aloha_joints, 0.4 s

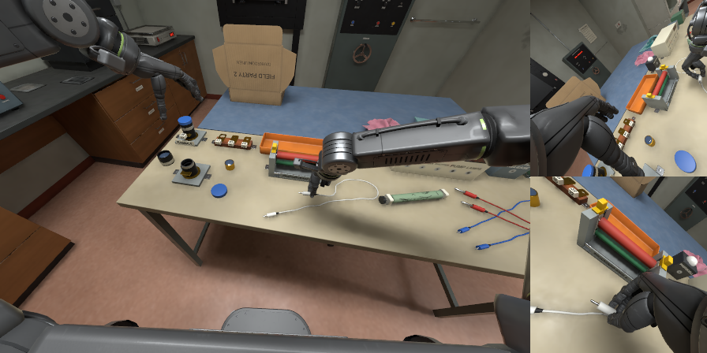R joints 114 39 -125 120 75 -63 98, 461 -128 81, -27 10 -96, 93 -21 -29, 5, tips 12 29 105, 20 47 106, 5 47 105, -8 34 48, -18 34 43. L joints -39 123 55 102 120 -53 -1, 526 217 316, 4 -8 -100, -78 61 -8, 81, tips 13 10 103, 18 -89 104, 3 -90 105, -11 -90 102, -24 -88 86. Torso joints 713. Base. Camera 132 4 520, 66 3 -75, 4 -100 0
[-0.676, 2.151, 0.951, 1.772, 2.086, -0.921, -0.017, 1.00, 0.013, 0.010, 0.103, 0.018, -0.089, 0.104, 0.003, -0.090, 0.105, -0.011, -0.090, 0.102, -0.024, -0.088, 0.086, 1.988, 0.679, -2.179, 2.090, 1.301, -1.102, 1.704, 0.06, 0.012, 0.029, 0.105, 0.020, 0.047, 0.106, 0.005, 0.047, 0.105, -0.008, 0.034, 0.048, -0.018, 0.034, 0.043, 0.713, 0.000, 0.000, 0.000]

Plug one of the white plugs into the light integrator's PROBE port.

[-0.675, 2.151, 0.951, 1.772, 2.086, -0.921, -0.017, 1.00, 0.013, 0.010, 0.103, 0.018, -0.089, 0.104, 0.003, -0.090, 0.105, -0.011, -0.090, 0.102, -0.024, -0.088, 0.086, 2.034, 0.867, -2.205, 1.906, 1.654, -1.223, 1.706, 0.00, 0.015, 0.047, 0.098, 0.018, 0.036, 0.102, 0.004, 0.040, 0.102, -0.008, 0.034, 0.048, -0.018, 0.035, 0.042, 0.712, 0.000, 0.000, 0.000]
